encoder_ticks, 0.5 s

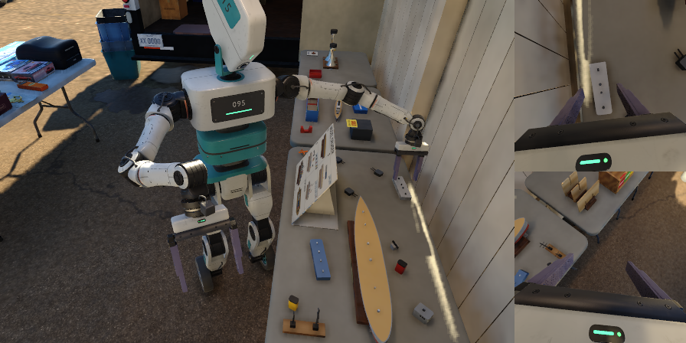R joints 78 30 -51 69 -128 92 27, 689 -271 324, 46 -1 -89, -3 -100 0, 128. L joints 21 78 -35 42 -75 68 -73, 341 727 73, 20 -9 -98, -44 -90 0, 79. Torso joints 391. Base. Camera 1176 -354 1016, -73 30 -61, 38 92 0
2933,2394,1473,2831,597,3090,2358,128,2289,2939,1647,2529,1200,2826,1219,79,391,0,0,2048

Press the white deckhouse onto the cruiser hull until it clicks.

2933,2394,1473,2831,596,3091,2359,128,2276,2923,1649,2489,1219,2819,1181,79,391,0,0,2048
